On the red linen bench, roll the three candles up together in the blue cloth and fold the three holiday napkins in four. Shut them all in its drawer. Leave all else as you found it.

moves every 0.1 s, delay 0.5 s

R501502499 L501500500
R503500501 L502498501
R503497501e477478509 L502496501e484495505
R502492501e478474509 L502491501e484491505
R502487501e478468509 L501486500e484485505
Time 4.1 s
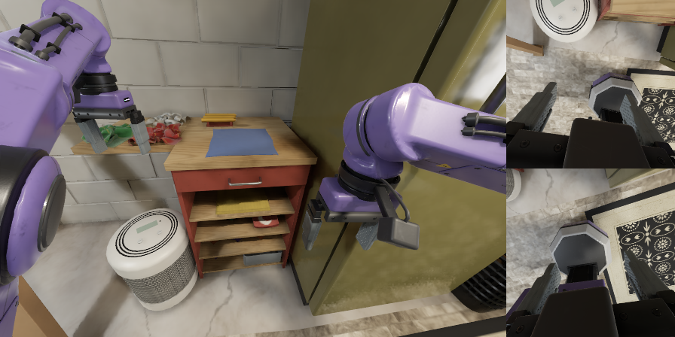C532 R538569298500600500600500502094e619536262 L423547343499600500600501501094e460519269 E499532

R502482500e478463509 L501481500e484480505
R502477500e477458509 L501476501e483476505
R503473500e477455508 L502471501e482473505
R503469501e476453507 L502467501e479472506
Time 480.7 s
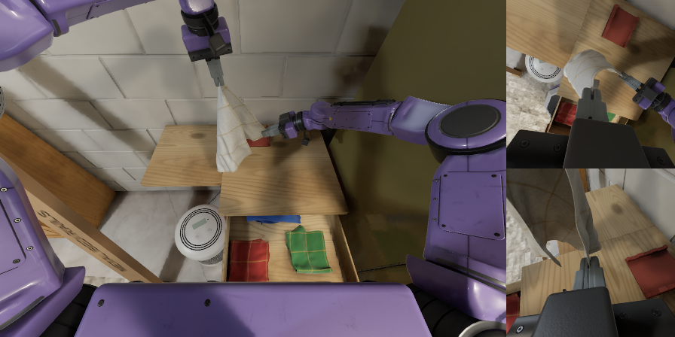C554 R511615378418554517517495598002e586545300 L475560368507597522598489517002e431515283 E500554

R520486500501498488500 L499503504504522501500
R519486500501498489500 L499503504504521500500
R517486501501499489500 L500503504504521500500
R517487501501499489500 L500502504504521500500
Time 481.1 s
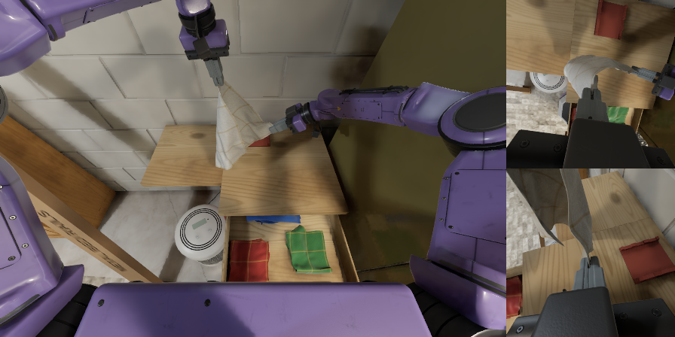C554 R517611378423562515514493599002e585540298 L475560369511597522599490495002e428516284 E500554

R516487500501499489500 L500503504504521500500
R516487500501499489500 L500503504504520499500
R514487500501499489500 L500504504505519499500
R514486501502499489500 L500504504505519499500
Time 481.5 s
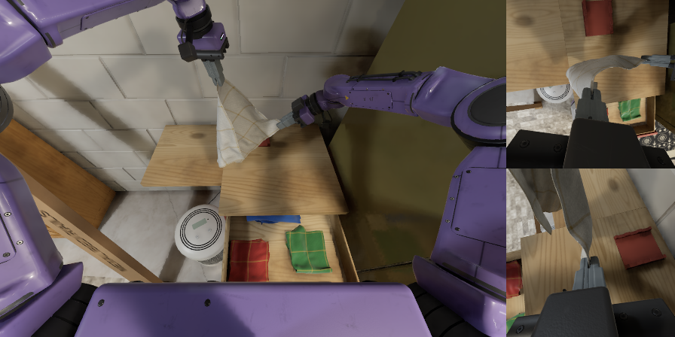C554 R524605378433573515511490599002e582533295 L475561371517596522594491466002e423520286 E500554

R513486501502500489500 L500505503506519499500
R513486501502500489500 L500506504506519498500
R513486500501500489500 L501507503506519498500
R512486500501500489500 L500507504507519497500
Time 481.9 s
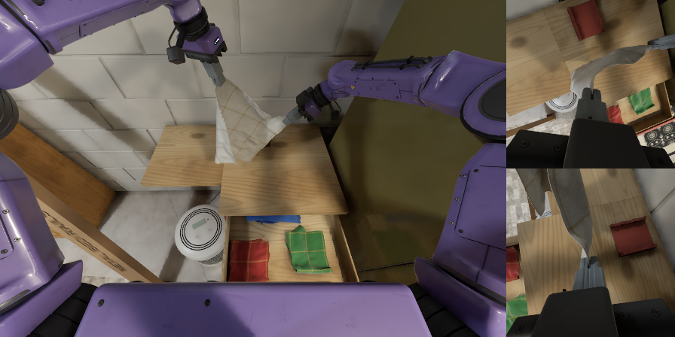C554 R529601378441579515509488599002e580529293 L475562372522595522584493447002e421522288 E500554

R512487500502500489500 L500508504507519497500e485515506
R511488500502499488500e483490493 L500509504507518497500e485516506
R511488500502499488500e482490494 L501510504507518497500
R511489501502500488500 L500510504508518497500
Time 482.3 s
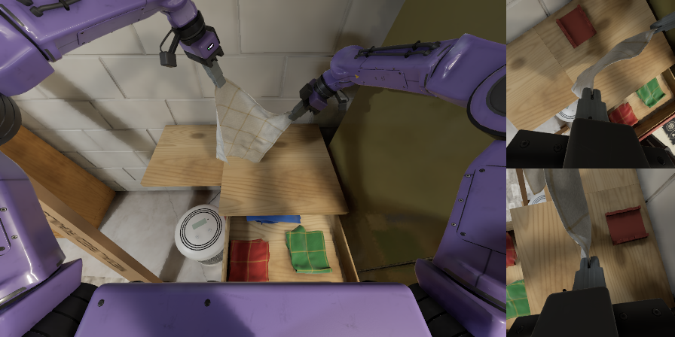C554 R534597379452586517507485599002e576525291 L475564373528593523570496429002e417524289 E500554

R511491501502500488500 L501511504508518496500
R510494500502500487500 L500512504508518496500
R510496500501500486500 L501516505509518496500
R509497500502501484500 L500522505510519495500
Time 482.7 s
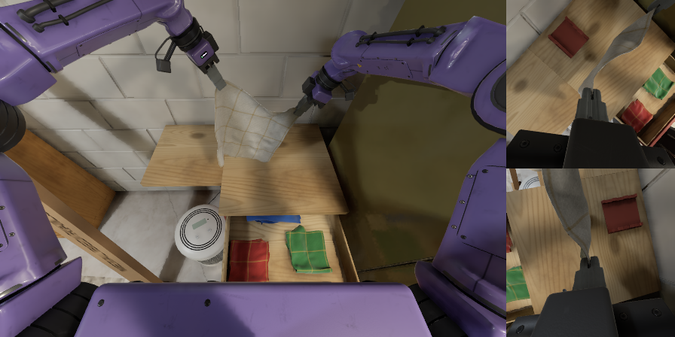C554 R538592379463591518504482598002e572521289 L475566375536590523553500415002e412529291 E500554

R509497500502503483500 L500528506511519494500
R508498500502504482500 L500533506511519493500
R507498500502504484500 L500533505510517493500
R506498500502504486500 L500530504509515494500
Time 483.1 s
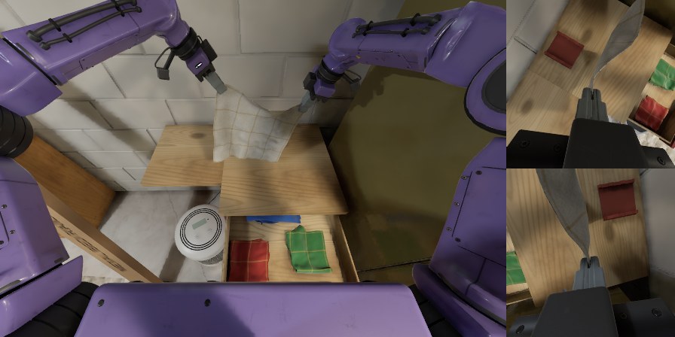C554 R542589379476595520501480598002e566519287 L475570376544587522534507406002e408534293 E500554

R505499500502503490500 L501521502506510496500
L501511501
hold
hold
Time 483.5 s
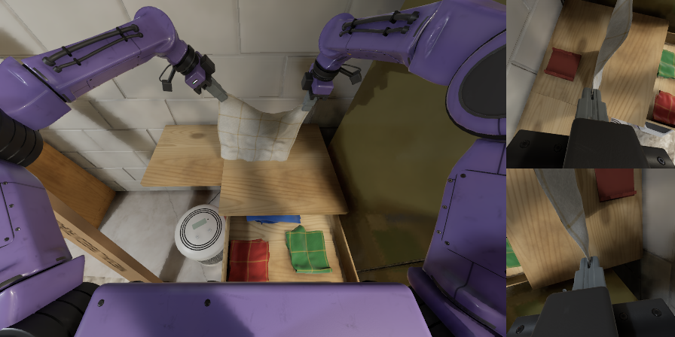C554 R545588379498597522500478597002e556517285 L475580378556580521511518402002e401544295 E500554

hold
hold
hold
hold
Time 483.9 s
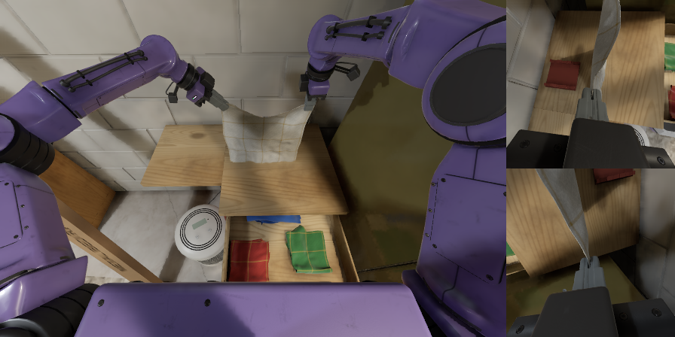C554 R546588379509597524500476597002e552517284 L476587379562576519501524403002e400548296 E500554

hold
hold
hold
hold
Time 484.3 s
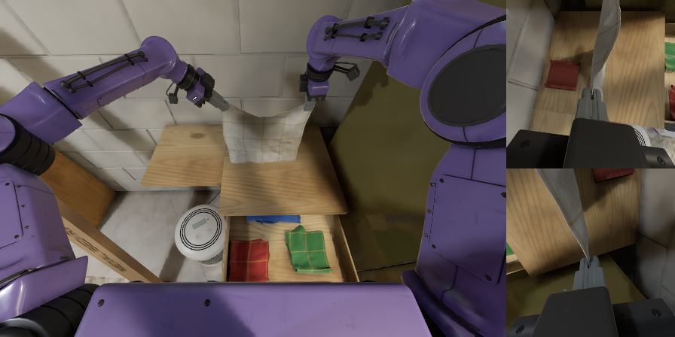C554 R546588379509597524500476597002e552517284 L475587379562576519501524403002e399549296 E500554

hold
hold
hold
hold
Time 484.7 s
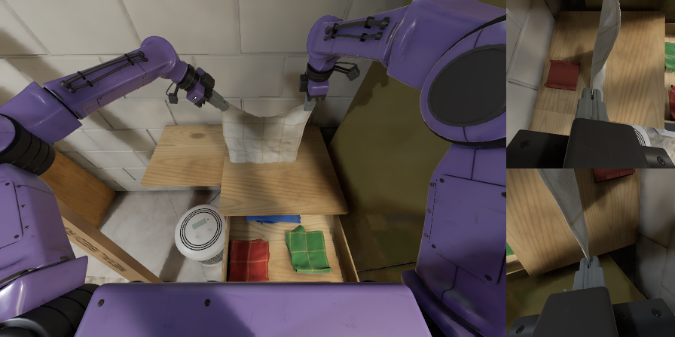C554 R546588379509597524500476597002e552517285 L475587379562576519501524403002e399549296 E500554

hold
hold
R504498498500499500500 L499498498501501501500
R507498495 L498498496
R508501490499499500500 L498500490500501501500
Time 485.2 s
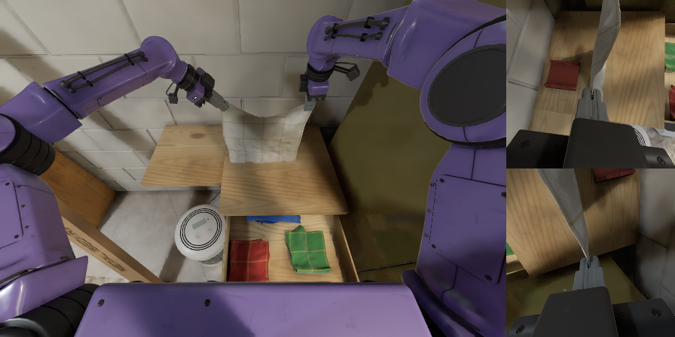C554 R546588379509597524500476597002e552517285 L475587379562576519501524403002e399549296 E500554

R506505484498500500500 L499505484498500500500e489503493
R502510478497500500500 L500510477497500500500
R500514473497500500500 L500515473496501500500
R499515472497500500500 L499515472497501500500
R500515472497500500500 L500515473497501500500
R500514473497500500500 L501514473497500500500
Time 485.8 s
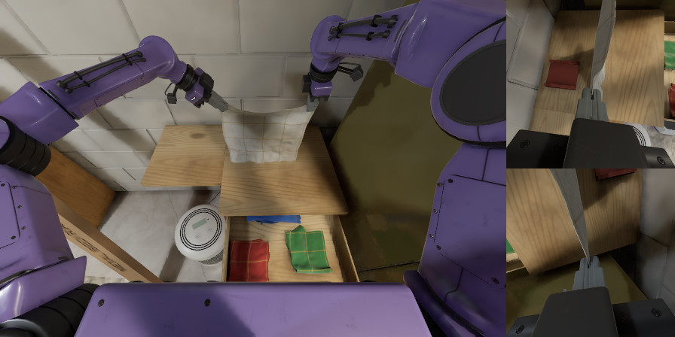C554 R548588377509597524500476597002e553516283 L475587377561577519500525403002e398548295 E500554

R501514473497500500500 L501514474497500500500
R501515473496500500500 L500515473497500500500
R500515472496500500500 L500516472496500500500
R500517471496500500500 L499517471496500500500
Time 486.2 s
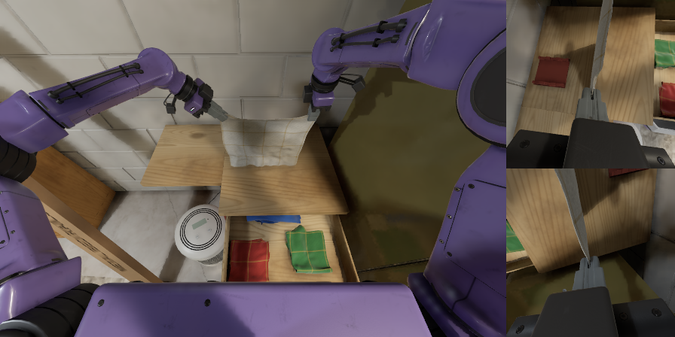C554 R549593368509598520500480598002e553511278 L475592368561577516500521402002e392549290 E500554

R500518470496500500500 L500519470496501500500
R501520469496500500500 L500520469496501500500e487508489
R501521468496500500500 L500522468496501500500e487509489
R501523467496500500500 L500523467496500500500e487511489
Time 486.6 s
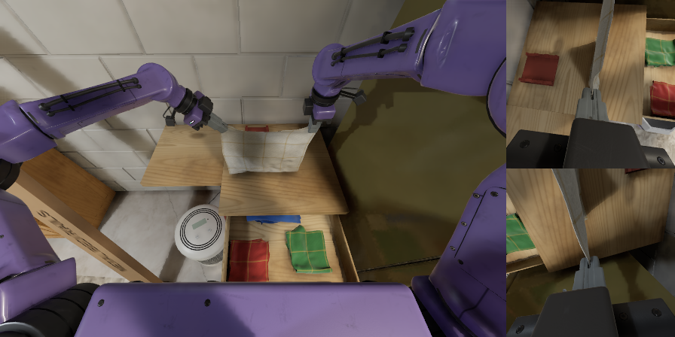C554 R549597360509598517500483599002e553509274 L475596360561578514500518402002e389549288 E500554

R500524466496500500500 L500524466496500500500e488508488
R500524465496500500500 L500524466496500500500e488509488
R500524465496500500500 L500524466496500500500
R501523466496499500500e495497493 L500524466496500501500
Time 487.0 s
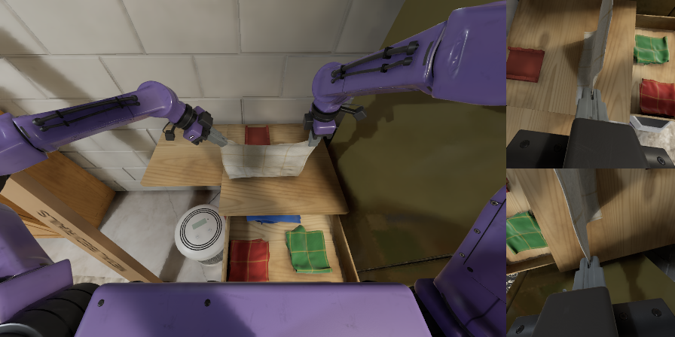C554 R549604348509599512500488599002e553507270 L475604348562578510500513401002e383552283 E500554

R501523466 L500524465
R501523464497500500500 L500524464497501500500
R500523462497500500500 L500524462497501500500
R500524459496500500500 L500524460496501500500
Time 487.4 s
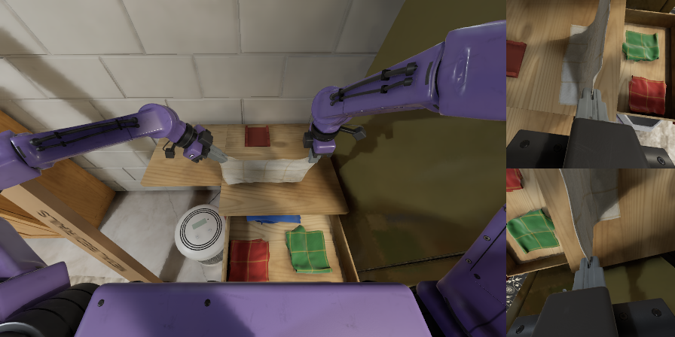C554 R549612338509599508500492600002e553506268 L475611338562578507500509400002e380554279 E500554

R501525458 L500525458
R501524459497500500500 L500524460497500500500
R501522463497500500500 L500522463497500500500
R501517470 L500517470
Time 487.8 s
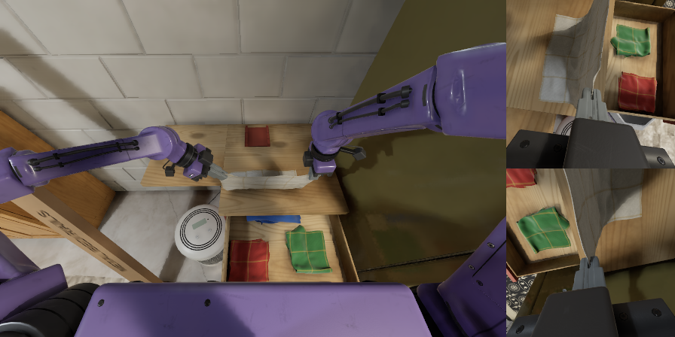C554 R549620326509600505500495600002e551505265 L475620327561579504500506400002e376557275 E500554

R500513479 L500513479
R500508492 L500508492
R500504504 L500504504
R501502516 L500502516
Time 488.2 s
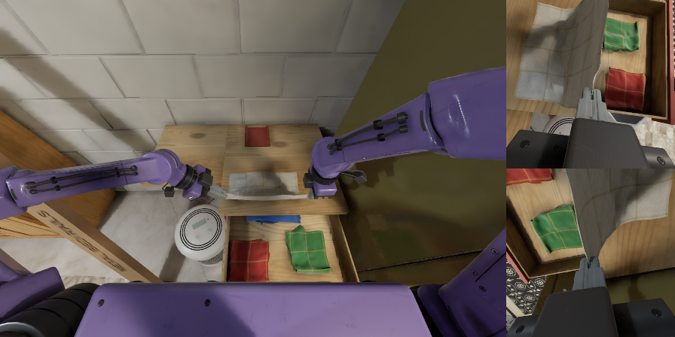C554 R549629311509600501499499600002e550505264 L475629312562579501500502400002e372561269 E500554

R501501524 L500501523
R500501528 L500501528e509499516
R500501529 L501500529e509500516
R500501525 L500500526
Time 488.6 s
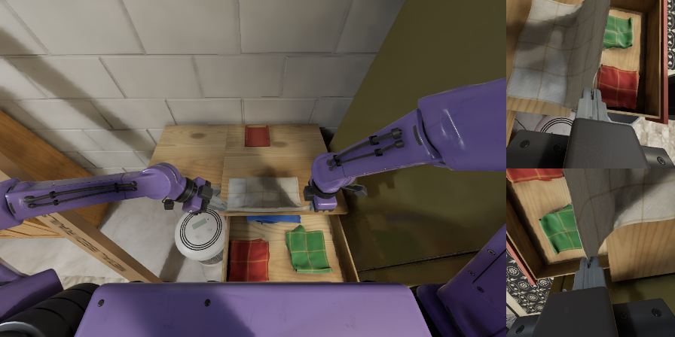C554 R549632306509600500499500600002e549505264 L475632307562579500500501400002e371562268 E500554

R500500520 L500500520
R500500512 L500500512
hold
hold
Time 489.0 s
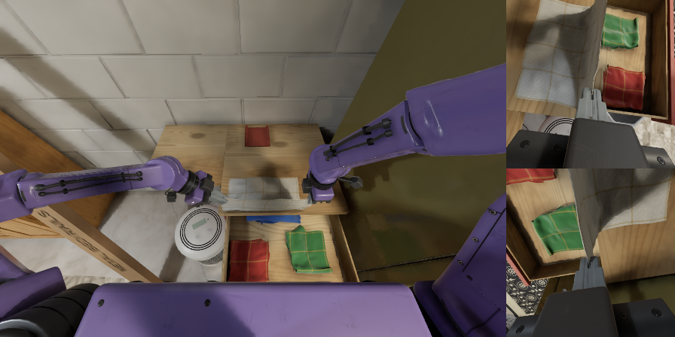C554 R549633314508600500499500600002e550507268 L475633314561579500500500400002e373561271 E500554

L500499500
hold
hold
hold
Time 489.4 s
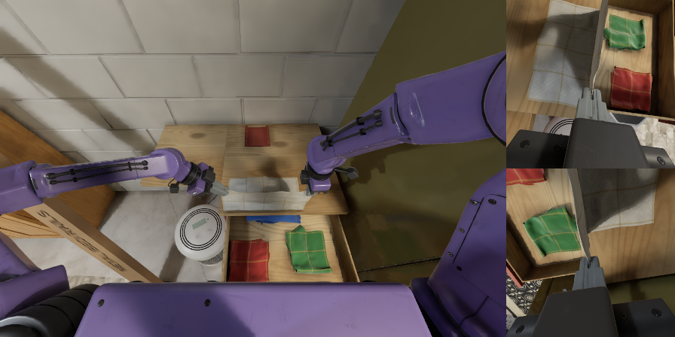C554 R549633320508600500499500600002e550509272 L475632321561579500500501400002e376561275 E500554

hold
R500503504498500500500 L500503504499498501500
R500506509 L500506508498497502500
R500510515496500500500 L500509514497495504500
R500512520496500500500 L500511518496493505500
R500514522495500499500 L500513520496492505500
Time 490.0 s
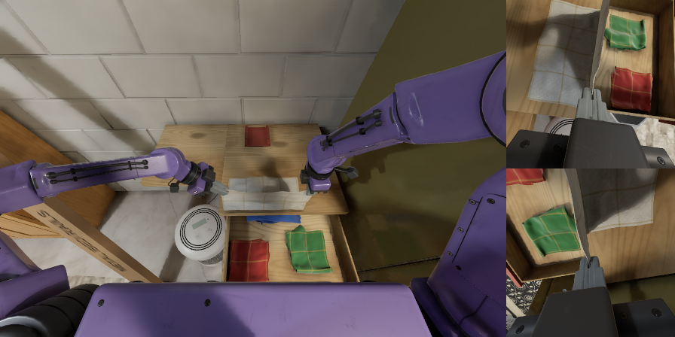C554 R549633321509600500499500600002e550509273 L475632321562579500500501400002e376561276 E500554

R500515524495500499500e496520526 L500514521496491506500
R499515524495500500500e497522526 L500516522495491506500
R499516524495500500500e499523526 L500516522495490507500
R499517523495500500500 L500516522494490507500
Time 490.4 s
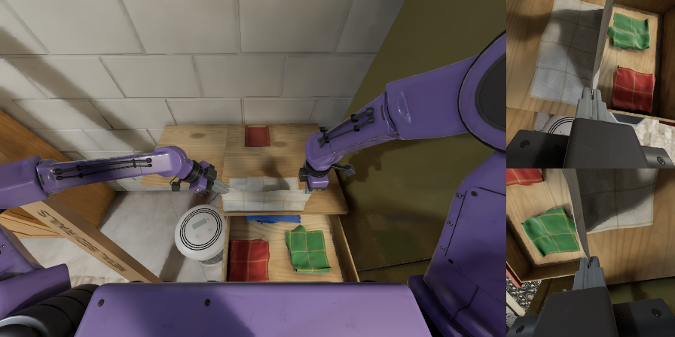C554 R549635324509600497499503600002e550511276 L475634324559580501504498400002e377560278 E500554

R500517522495500500500 L500515521495490507500
R499516520495500501500 L500516520494490507500
R499516519496500501500 L500516518494490507500
R499516518496501501500 L500516517493490507500e520502517
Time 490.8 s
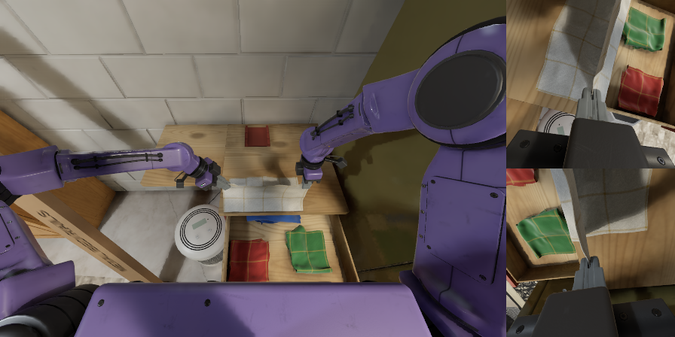C554 R548640332509599491500509600002e550517285 L475639331554584502514494401002e382558284 E500554

R499517517496501501500 L500516517492489507500
R500517517495501502500 L499517517491489508500
R500518516495500502500 L499517516491488508500
R500518516495500502500 L500518515490489508500
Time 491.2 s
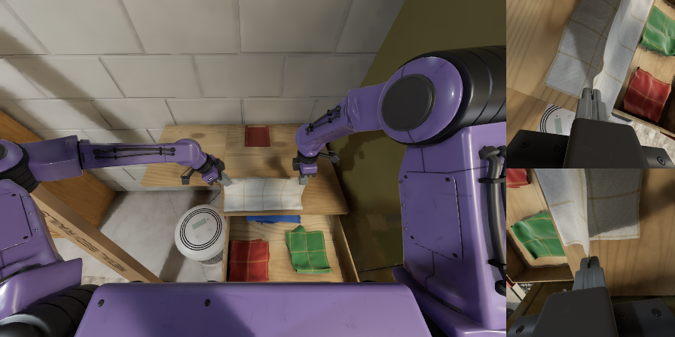C554 R548646340509598484500516599002e551528295 L475646339545589501527488405002e391557292 E500554

R499518514496500502500 L500517514490489508500
R499517513496501502500 L500517513490490507500
R499517512496501502500 L500517511490490507500
R499517510496501502500 L500517510490491506500
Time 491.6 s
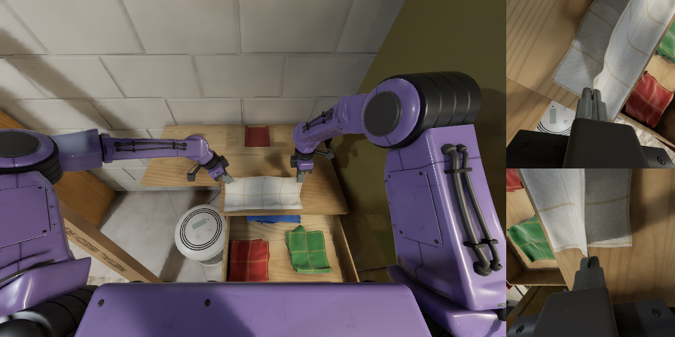C554 R548652346507597478500522598002e553537301 L475652344538593497541481411002e399558298 E500554

R499518509496500502500 L500518509490491506500
R499518508496500502500 L500518509489491505500
R499517508496500502500 L500518508489492505500
R500515507496501502500 L500516507491493504500
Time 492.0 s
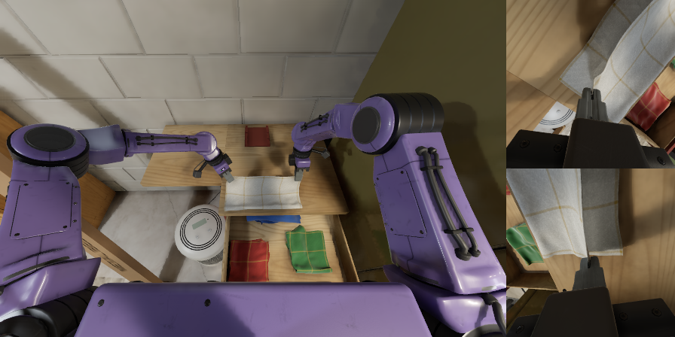C554 R547657350505596474500526596002e554544305 L474657349531595491551476418002e406560302 E500554

R500512505497501502500 L500513505493495503500
hold
R500503501 L500503501498498501500
hold
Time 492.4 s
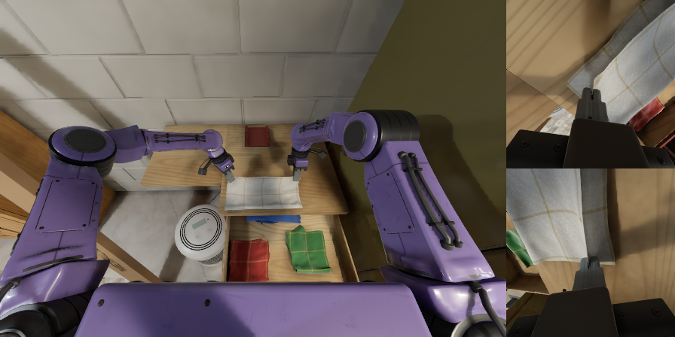C554 R547664353502595468500532595002e555556309 L474663352525595481563469429002e416566307 E500554

hold
hold
hold
R500500501499500500510 L499500501499500499510
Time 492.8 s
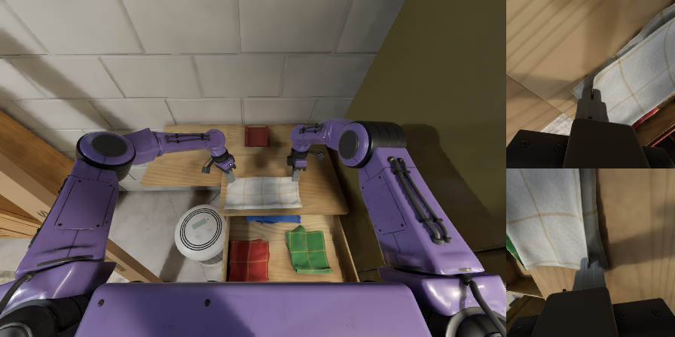C554 R547667355500594466500534594002e556561310 L474667353524594476567466434002e420570308 E500554

R500499502500500500512 L499499502499501499512
R499499503 L497499503
R500499505500500500503 L497499504500501500503
R500499507 L494499506
R501498510500500500503 L491499509500500500503
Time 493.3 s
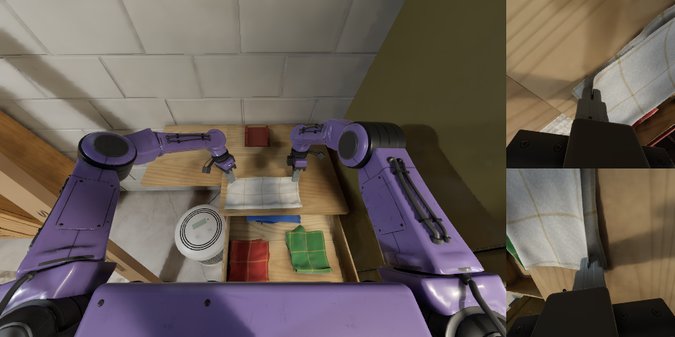C554 R547667355500594466500534594004e556562310 L474667353524594476567466434012e420570309 E500554

R501498513 L489499511
R501497515 L488498511
R501492513 L490492510
R500486510500500500504 L492486509500500500504
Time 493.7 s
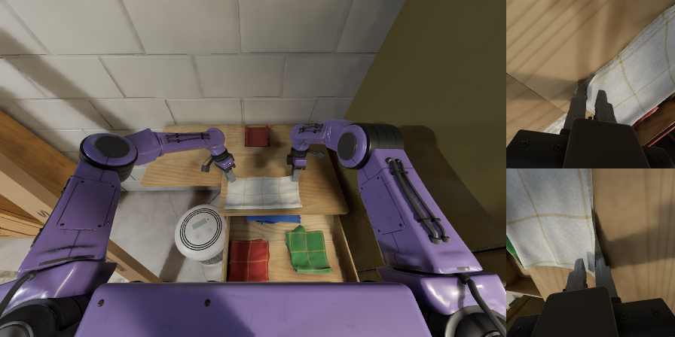C554 R547667356500594465500535594017e556563310 L473667355524594475566465433017e420571309 E500554

R500482507 L495481507
R499481505 L496481505
R499486503 L498486503
hold
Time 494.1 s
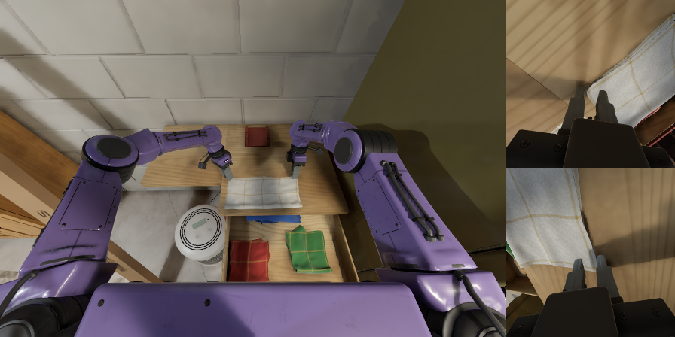C554 R547666360500594465500535594020e556566310 L470666358524594475566465434020e420572309 E500554

hold
hold
R503500493501500500503 L508499493502502500503e495496498
R506499485503500500505 L515497485504505500505e494490498
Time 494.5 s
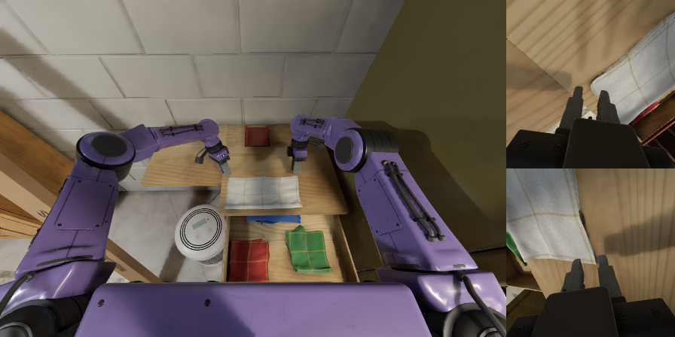C554 R547660363500594466500534594024e557566310 L468660360524594475566465434024e420570309 E500554

R510497476504500500500 L525495476506508501500e495485498
R513495470506500499500 L530494470507511501500e498482498
R515495465506500499500 L536494465507513501500e503479498
R516495462507499499505 L539494462508514501505e509477499
